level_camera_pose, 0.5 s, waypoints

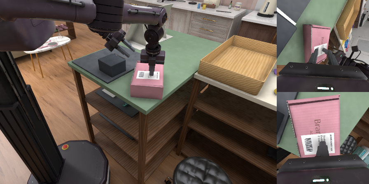R 73 456 750, 2 99 14, 99 0 -12, 0. L -37 377 819, 76 64 -9, 64 -77 -7, 33. Base. Camera 544, 1 61 79, 100 -1 0
R518614437502599514599500488000 L491594455576564491564423493033 B500500500

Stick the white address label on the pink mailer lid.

R511613438502599514599500488000 L490592458576564491564423493040
